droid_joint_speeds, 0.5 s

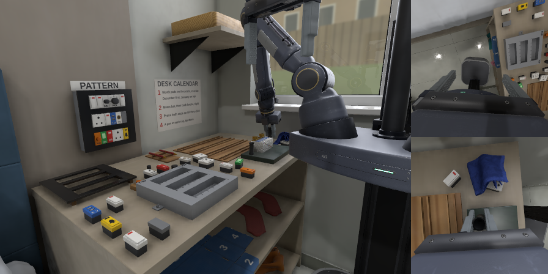R joints 74 24 -38 126 15 3 46, -97 -510 856, -36 -12 -93, -32 95 0, 22. L joints -42 36 -5 73 -13 84 41, 444 -34 1147, 0 0 -100, 0 -100 0, 110. Torso joints 552. Base. Camera 777 249 1093, -53 -82 -21, -84 54 -3

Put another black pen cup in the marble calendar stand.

[0.09, 0.07, 0.11, -0.02, 0.02, -0.07, 0.00, 0.88, 0.00, 0.00, 0.00, 0.00, 0.00, 0.00, 0.00, 0.00, 0.000, 0.000, 0.000, 0.000]
